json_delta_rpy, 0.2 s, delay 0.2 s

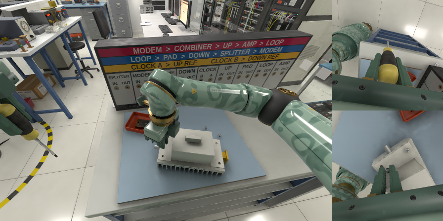R 401 -31 112, 0 0 -100, 80 -60 0, 10. L 394 291 264, -1 0 -100, 100 4 -1, 29. Base. Head -7 44. Camera 161 -10 492, 71 -9 -70, -12 -99 0

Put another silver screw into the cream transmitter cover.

{"right": {"position": {"x": -1.2, "y": 0.9, "z": -1.2}, "grip": 0.00}, "left": {"grip": 0.00}}
